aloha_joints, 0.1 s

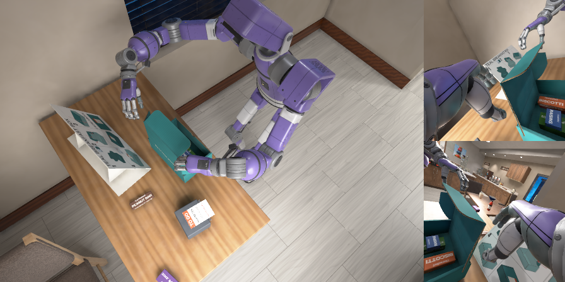R joints 80 57 -44 86 111 -56 -34, 578 -210 262, 10 43 -89, 63 67 39, 66, tips 15 6 124, 21 87 125, 4 87 125, -12 87 122. L joints 56 13 3 106 -122 88 162, 555 111 254, 17 -44 -88, -70 58 -42, 65, tips 15 -7 124, 21 -86 126, 4 -87 126, -13 -87 121. Torso joints 442. Base. Camera 769 497 1291, -30 -35 -89, -78 62 2
[0.983, 0.221, 0.060, 1.852, -2.136, 1.530, 2.833, 0.68, 0.015, -0.007, 0.124, 0.021, -0.086, 0.126, 0.004, -0.087, 0.126, -0.013, -0.087, 0.121, 1.389, 0.987, -0.769, 1.501, 1.946, -0.984, -0.586, 0.68, 0.015, 0.006, 0.124, 0.021, 0.087, 0.125, 0.004, 0.087, 0.125, -0.012, 0.087, 0.122, 0.442, 0.000, 0.000, 0.000]

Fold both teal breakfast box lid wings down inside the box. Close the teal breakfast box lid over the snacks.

[0.979, 0.220, 0.060, 1.856, -2.137, 1.527, 2.832, 0.68, 0.015, -0.006, 0.124, 0.022, -0.086, 0.126, 0.004, -0.087, 0.125, -0.013, -0.087, 0.121, 1.358, 0.961, -0.746, 1.464, 1.991, -0.990, -0.676, 0.68, 0.014, 0.006, 0.124, 0.021, 0.087, 0.125, 0.004, 0.087, 0.125, -0.013, 0.088, 0.122, 0.442, 0.000, 0.000, 0.000]
